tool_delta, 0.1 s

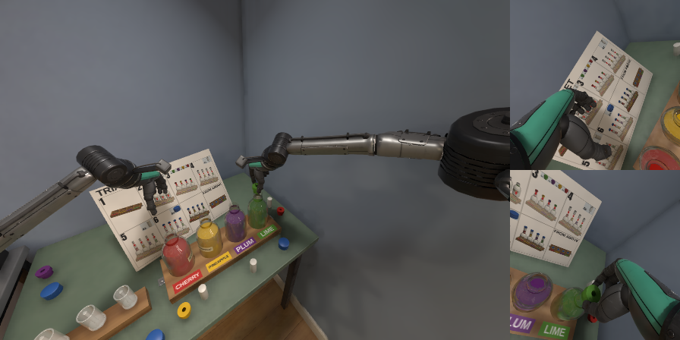R 8 385 483, 0 100 0, -43 0 90, 15, tips 18 25 124, 15 65 125, 6 45 62, -10 43 56, -22 42 51. L -298 368 392, 0 100 1, 15 1 -99, 76, tips 15 -1 124, 20 -92 126, 4 -93 125, -13 -92 121, -28 -94 107. Base. Head -4 29. Camera 594, 0 55 84, 100 0 0

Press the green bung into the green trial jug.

R500500500500500500485t501529490i505473489m500500500r500500500l500500500 L499500500500500500501t500500500m500500500r500500500l500500500 B500500500
